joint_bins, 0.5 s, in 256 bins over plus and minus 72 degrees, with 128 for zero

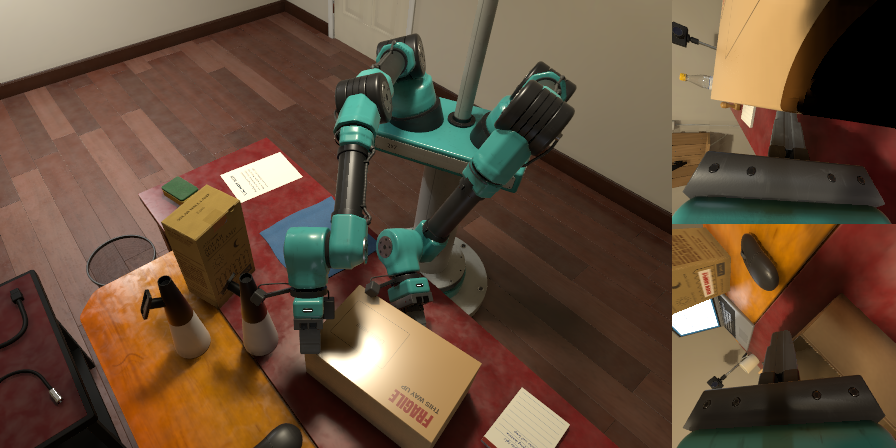R joints -15 74 41 -12 32 79, 934 -8 134, 55 31 -77, -68 -37 -64, 0. L joints -7 63 104 -127 71 82, 760 152 56, 71 57 -41, -11 -49 -87, 0. Camera 1289 241 934, -60 -32 -73, -47 88 -1

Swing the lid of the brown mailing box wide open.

128 129 128 128 127 128 0 128 128 128 128 128 128 0
